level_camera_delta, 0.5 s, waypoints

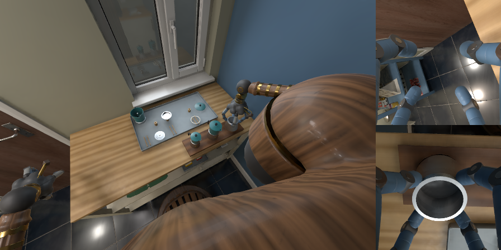R 339 760 545, 6 99 -12, -96 9 27, 75, tips 0 -45 178, 48 0 178, 1 49 178, -46 0 179. L -760 704 114, -63 70 32, 67 29 68, 90, tips 0 55 179, 54 0 179, 0 -55 179, -54 0 179. Base. Head -29 57. Camera 859, 0 84 55, 100 0 0

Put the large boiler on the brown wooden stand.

R501507497509500504485t500514495i477501492m500478493r522502492 L499501500500500500501i500500501m500501499r500500501 B500501500
